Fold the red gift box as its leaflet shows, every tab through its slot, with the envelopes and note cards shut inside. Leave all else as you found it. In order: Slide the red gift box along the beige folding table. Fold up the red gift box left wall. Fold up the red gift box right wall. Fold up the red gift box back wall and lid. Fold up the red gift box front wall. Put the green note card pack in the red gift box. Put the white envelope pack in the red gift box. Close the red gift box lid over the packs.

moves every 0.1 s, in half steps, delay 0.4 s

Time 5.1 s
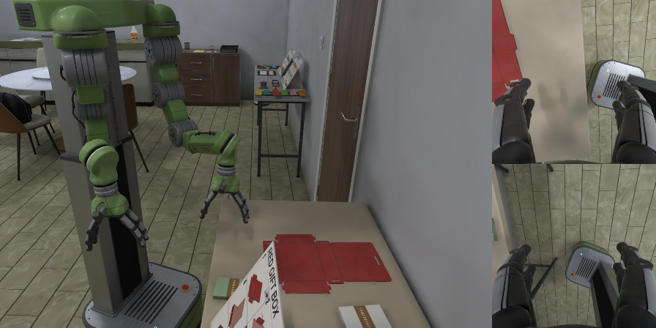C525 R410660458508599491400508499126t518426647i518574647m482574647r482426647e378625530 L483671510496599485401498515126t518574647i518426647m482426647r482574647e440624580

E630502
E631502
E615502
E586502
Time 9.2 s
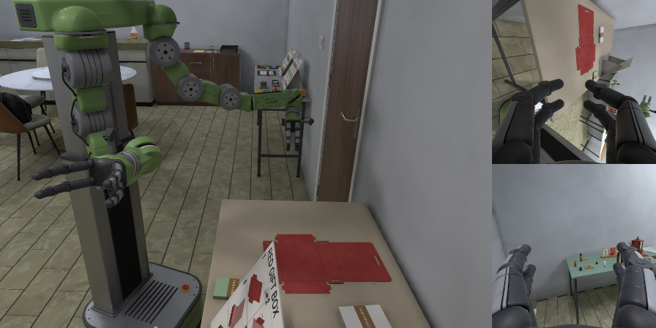C525 R423581395478482404402503522126t518426647i518574647m482574647r482426647e391629506 L551642600495557418493418443032t518524647i518476646m482476646r482524646e481598625

R589460518480466503500
R591466522482464502500
R592470525486462501500
R593476527488462501500
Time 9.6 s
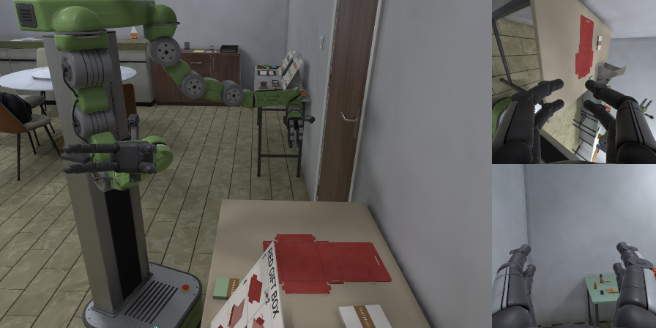C525 R442568398497461408400503502126t518426647i518574647m482574647r482426647e395629503 L553641603497556417499417444032t518524647i518476646m482476646r482524646e483595628

R590482532490462502500
R588488533494460501500
R586492535498460500500
R585494539499460502500
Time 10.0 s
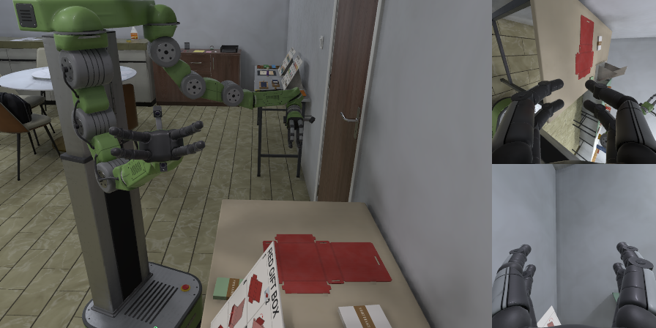C525 R463560403520450416403501476126t518426647i518574647m482574647r482426647e399629501 L553641603498556417498417444032t518524647i518476646m482476646r482524646e483595628

R584500542501460504500e517498492 Le502496500
R583504546501460504500
R579508549503460505500
R578510551506460507500
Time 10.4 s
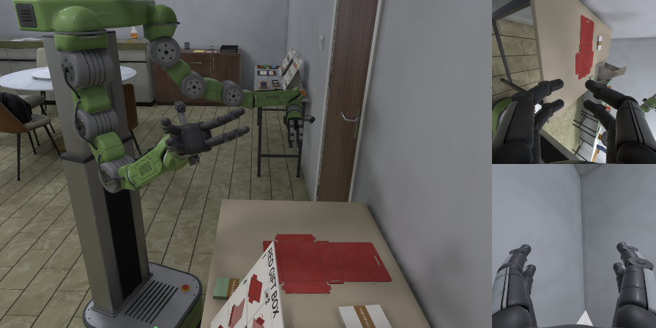C525 R484558411543447427413499450126t518426647i518574647m482574647r482426647e402628499 L553641603498556417498417444032t518524647i518476646m482476646r482524646e483595628

R574514554506462507500
R571516555506462509500
R567520558509462510500
R564520561509462510500
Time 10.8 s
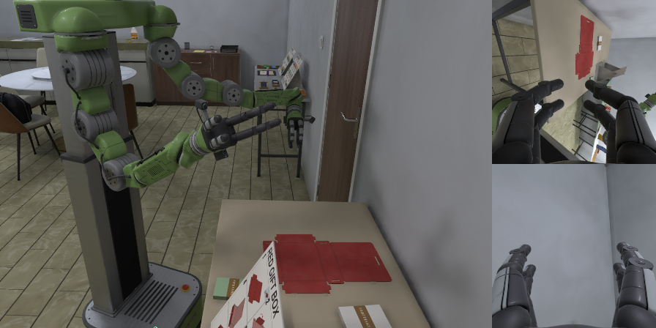C525 R503559422564450441432498427126t518426647i518574647m482574647r482426647e406625498 L554641603498556417499417444032t518524647i518476646m482476646r482524646e483595628

R562526563509462512500
R557526560510466514500
R533518537509478510500
hold
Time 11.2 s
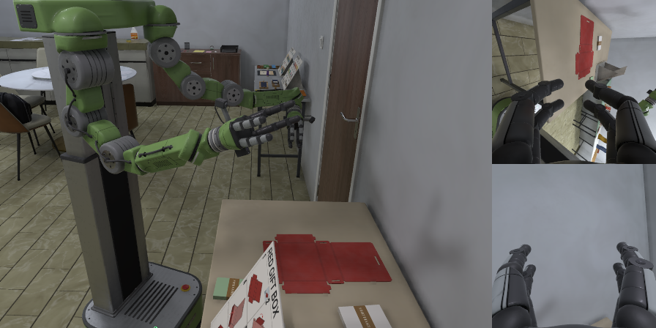C525 R519562435580457459454499411126t518426647i518574647m482574647r482426647e405612500 L553641603498556417498417444032t518524647i518476646m482476646r482524646e483595628

hold
hold
hold
R498500499
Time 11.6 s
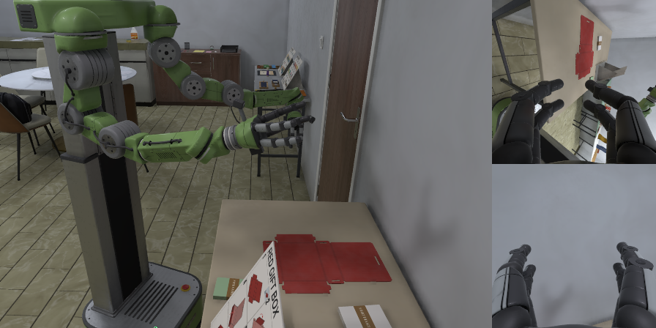C525 R530567446590465474472502404126t518426647i518574647m482574647r482426647e407599501 L554641603497556417499417444032t518524647i518476646m482476646r482524646e483595628

L496496499
hold
hold
hold
R521514528504486507500e510490498
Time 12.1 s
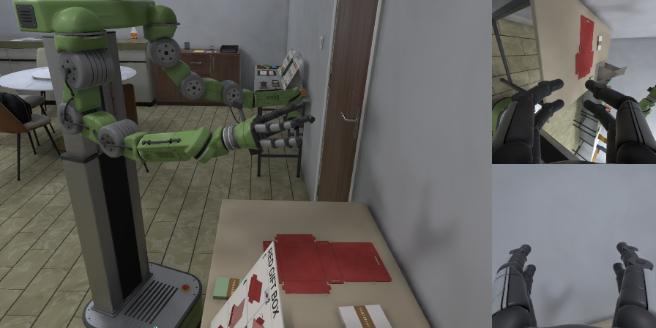C525 R529567446590465474473502404126t518426647i518574647m482574647r482426647e406599501 L553641603498556417498417444032t518524647i518476646m482476646r482524646e483595628

R544530555508474515500e518478496 Le502502500
R551540566507470521500e522476497 L498498499
R549550567506472525500e522480497
R544552566507474529500e524480496 Le502496500
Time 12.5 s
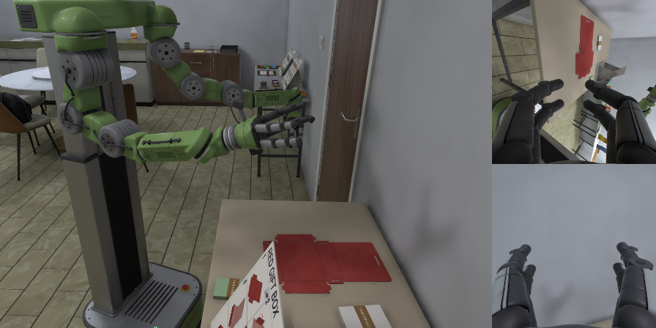C525 R530567446591466475474502404126t518426647i518574647m482574647r482426647e406599501 L553641603498556417498417444032t518524647i518476646m482476646r482524646e483595628

R538558563505476532500e524486496
R532562556502480534500e524490496
R526566549500482537500e526490496
R520568541500486537500e524490498
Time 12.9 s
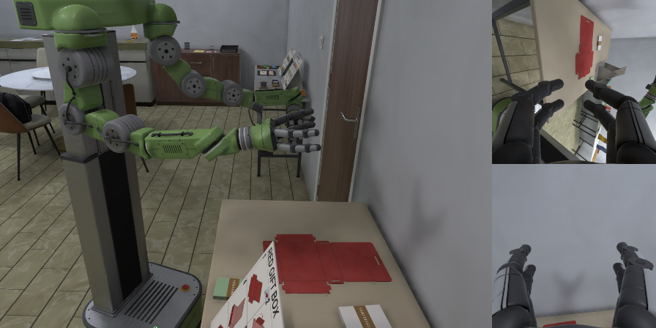C525 R542577461598482493494504400126t518426647i518574647m482574647r482426647e410595500 L553640603498556417499417444032t518524647i518476646m482476646r482524646e483595628

R514570534499490537500e524492498
R509570529497494540500e525494500
R504568524495498540500e525494500
R498566517495500538500
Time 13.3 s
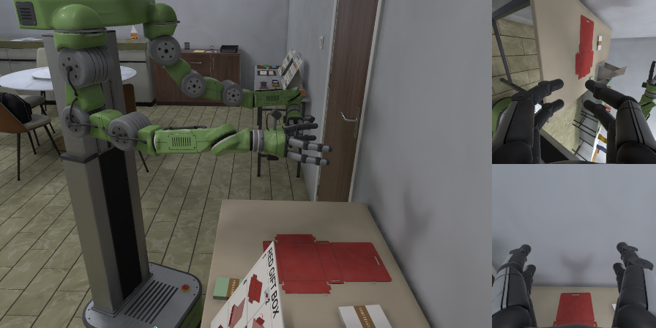C525 R549592474599508507507506400126t518426647i518574647m482574647r482426647e415593500 L553640603498556417498417444032t518524647i518476646m482476646r482524646e483595628

R492564510495502538500
R489560507493504539500e525484502
R486560503493506539500e528490504
R484560500493508539500e530488503
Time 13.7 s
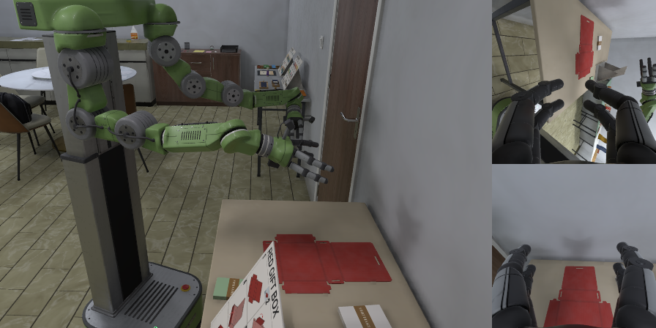C525 R551609480593536510508505400126t518426647i518574647m482574647r482426647e420592500 L553641603498556417498417444032t518524647i518476646m482476646r482524646e483595628

R484552500494508534500e530488503
R488532501495506522500e521494501
R494510499498502509500
hold
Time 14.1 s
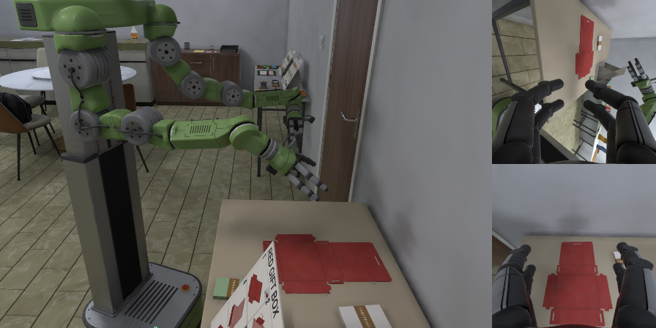C525 R549623481580560504504502400126t518426647i518574647m482574647r482426647e424589501 L553640603498556417498417444032t518524647i518476646m482476646r482524646e483596628

hold
hold
hold
hold
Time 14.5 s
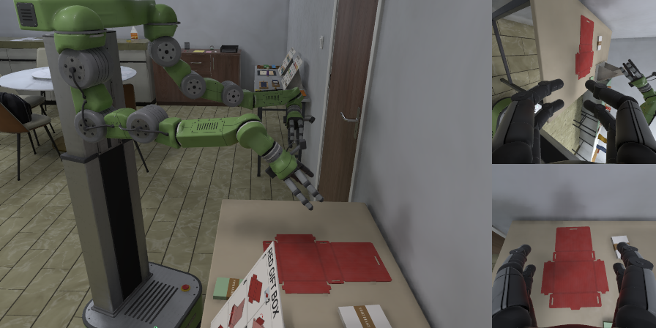C525 R547630481571571500500500400126t518426647i518574647m482574647r482426647e428587501 L553641603498556417498417444032t518524647i518476646m482476646r482524646e483596628

R496498499
hold
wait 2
Rt500498499i500502499m500502499r500498499
Rt500491495i500509495m500509495r500491495
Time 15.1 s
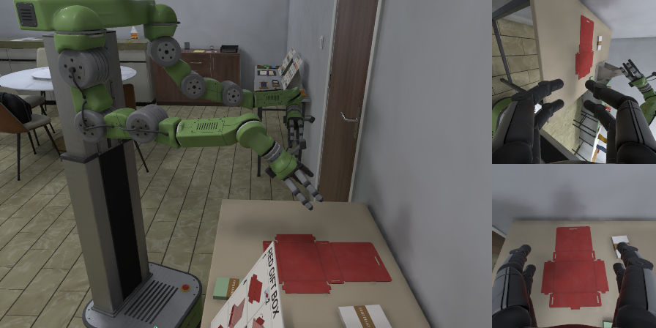C525 R547629481571571500501500400126t518426647i518574647m482574647r482426647e428587501 L553641603498556417498417444032t518524647i518476646m482476646r482524646e483596628

Rt500482488i500519489m500519489r500481489
Rt500478484i500524485m500524485r500476485
Rt500482486i500520487m500520487r500480487
Rt500491492
Ri500504496m500504496r500496496
hold
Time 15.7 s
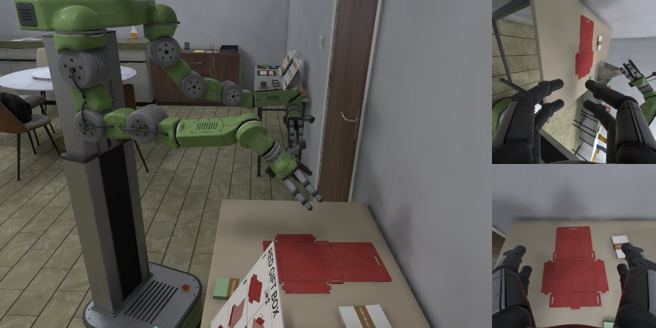C525 R547629481571571500501500400126t518416641i518583642m482583642r482417642e428587501 L553641603498556417498417444032t518524647i518476646m482476646r482524646e483596628

hold
Rt500505504i500494503m500494503r500506503
Rt500511509i500488507m500488507r500512507
Rt500512509i500487508m500487508r500513508
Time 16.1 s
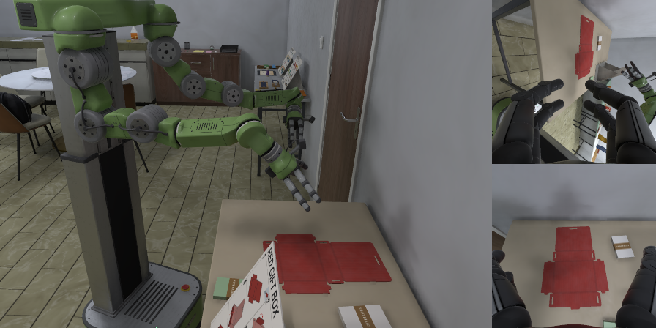C525 R547629481571571500501500400126t518399627i518602629m482602629r482398629e428587501 L553640603498556417498417444032t518524647i518476646m482476646r482524646e483596628

Rt500512509i500488508m500488508r500512508
Rt500511508i500488508m500488508r500512508
Rt500509506i500489507m500489507r500511507
Rt500510506i500489506m500489506r500511506
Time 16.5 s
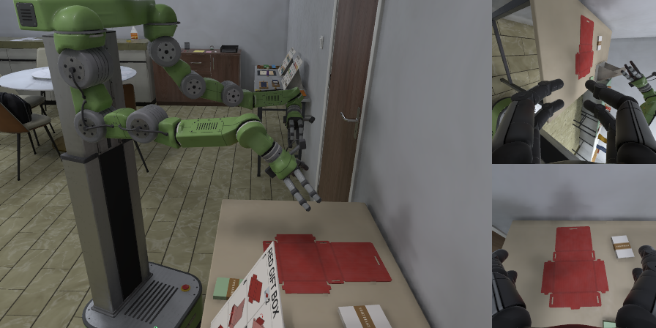C525 R547629481571571500501500400126t518405632i518595633m482595633r482405633e428587501 L553641603498556417498417444032t518524647i518476646m482476646r482524646e483596628

Rt500509504i500490504m500490504r500510504
Rt500507502i500490502m500490502r500510502
Rt500506501i500489501m500489501r500511501
Rt500505500i500487500m500487500r500513500
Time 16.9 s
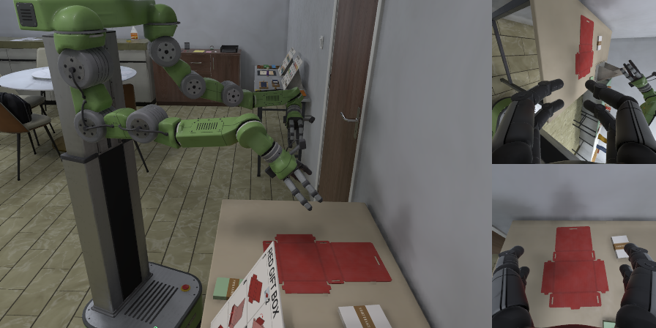C525 R547629481571571500501500400126t518419643i518581643m482581643r482420643e428587501 L553641603498556417498417444032t518524647i518476646m482476646r482524646e483596628

Rt500506500i500488500m500488500r500512500
Rt500509500i500488500m500488500r500512500
Rt500510500i500488500m500488500r500512500
Rt500509500i500488500m500488500r500512500
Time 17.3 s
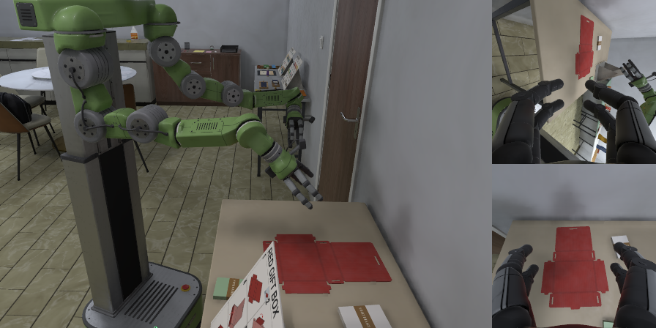C525 R547629481571571500501500400121t518430647i518567647m482567647r482433647e428587501 L553641603498556417498417444032t518524647i518476646m482476646r482524646e483596628

Rt500509500i500488500m500488500r500512500
Rt500509500i500488500m500488500r500512500
Rt500510500i500488500m500488500r500512500
Rt500510500i500490500m500490500r500510500
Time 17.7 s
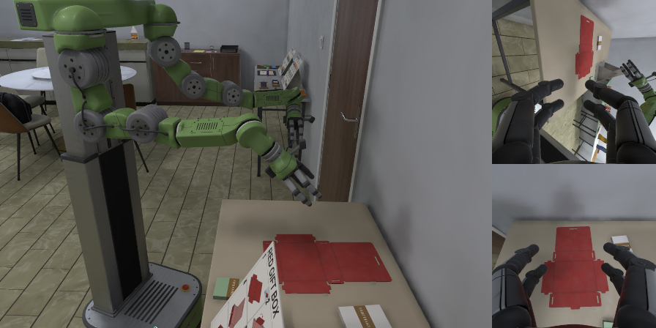C525 R547629481571571500501500400095t518440647i518551647m482551647r482449647e428587501 L553641603498556417498417444032t518524647i518476646m482476646r482524646e483596628

Rt500510500i500495500m500495500r500505500
Rt500510500i500497500m500497500r500503500
Rt500508500i500499500m500499500r500501500
Rt500506499i500488498m500488498r500512498
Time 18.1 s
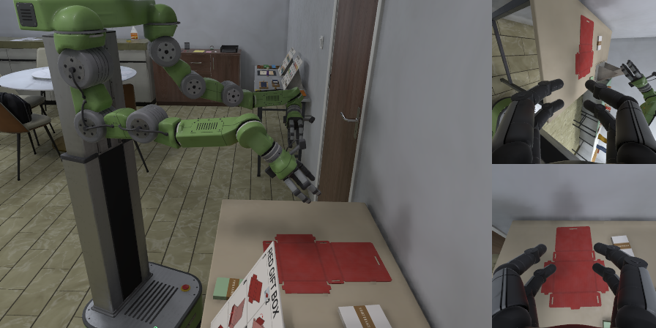C525 R547629481571571500501500400068t518452647i518537647m482537647r482463647e428587501 L553641603498556417498417444032t518524647i518476646m482476646r482524646e483596628

Rt500502500i500499500m500499500r500501500
Rt500503500i500497500m500497500r500503500
Ri500505501m500505501r500495501
hold
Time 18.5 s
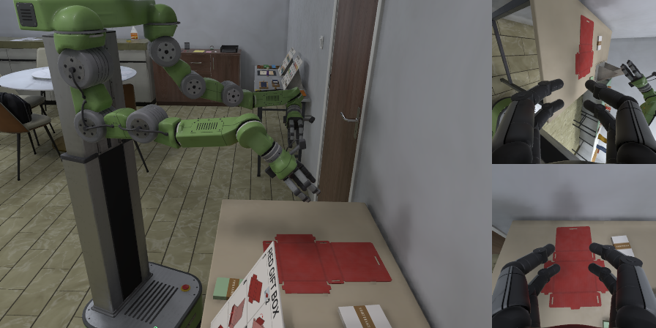C525 R547629481571571500501500400050t518465647i518531647m482531647r482469647e428587501 L553641603498556417498417444032t518524647i518476646m482476646r482524646e483596628

Rt500501500i500503500m500503500r500497500
hold
hold
R498502499 L496500499
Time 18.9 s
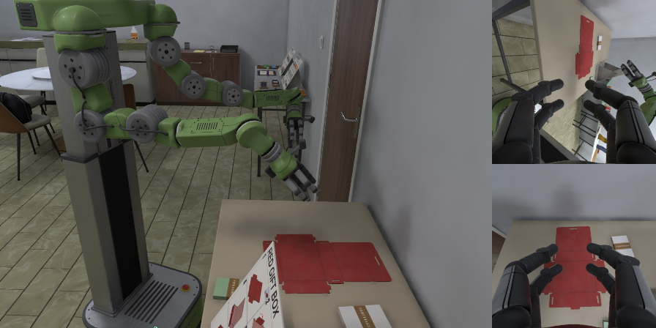C525 R547629481571571500501500400043t518469647i518528647m482528647r482472647e428587501 L553641603498556417498417444032t518524647i518476646m482476646r482524646e483596628

R498510499e504512499 L496510499e502514500
R496524499e504528499 L498524499e502528500
R496538499e504540499 L498536499e502540500
R498546499e504546499 L498546499e504544499
R498556499e504550499 L498556499e504546501
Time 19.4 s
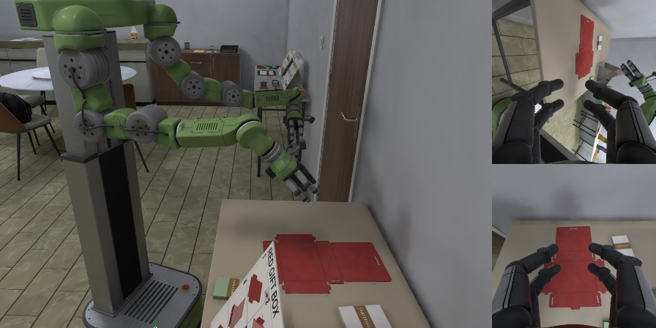C525 R547631481571571500501500400044t518470647i518530647m482530646r482470647e428588501 L553642603498556417498417444032t518524647i518476646m482476646r482524646e482597628

R498554499e504550499 L498552499e504546499
R498544499e504546499 L496542499e502546500
R496540499e504544499 L496540499e502544500
R496542499e504544499 L496542499e502542500
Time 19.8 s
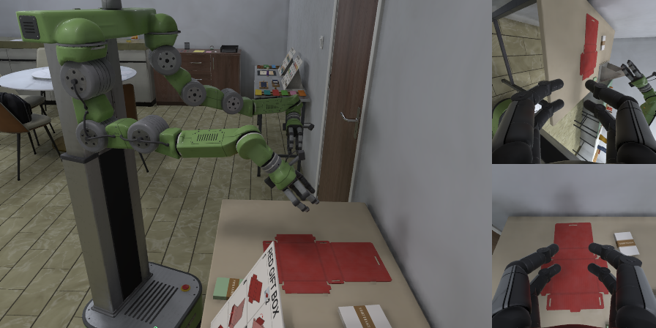C525 R547639481571571500501500400044t518470647i518530647m482530646r482470647e428595501 L553651603497556417498417444032t518524647i518476646m482476646r482524646e483604628

R498542500e504542499 L496540499e502542500
R498538500e504540499 L498538499e502540500
R498540499e504542499 L498540499e502540500
R498542499e504542499 L496540499e502540500
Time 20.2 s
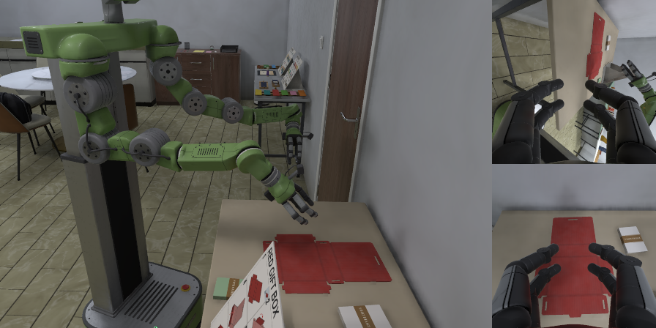C525 R547650481571571500501500400044t518470647i518530647m482530646r482470647e428606501 L553661603498556417498417444032t518524647i518476646m482476646r482524646e483614628

R498536499e504540499 L496536499e502540500
R496524499e504534499 L498524499e502536500
R496510499e504520499 L498510499e502522500
Le502506500
